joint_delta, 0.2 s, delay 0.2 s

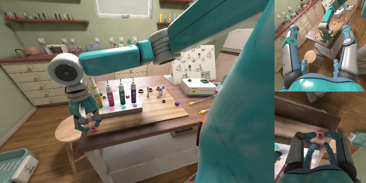R joints 52 31 -66 94 60 -87 44, 418 -123 57, 0 0 -100, 91 41 0, 32, tips 0 -23 123, 23 0 123, 0 22 123, -23 0 123. L joints 33 50 -2 121 -73 74 -89, 398 173 420, 14 -91 -40, -86 -31 40, 126, tips 0 73 123, 73 0 123, 0 -73 123, -73 0 123. Torso joints 535. Base. Head -49 33. Camera 135 -67 350, 55 -63 -55, -75 -66 0

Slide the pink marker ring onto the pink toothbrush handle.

R491491491482488516489501t500500500i500500500m500500500r500500500 B500500500 E501500
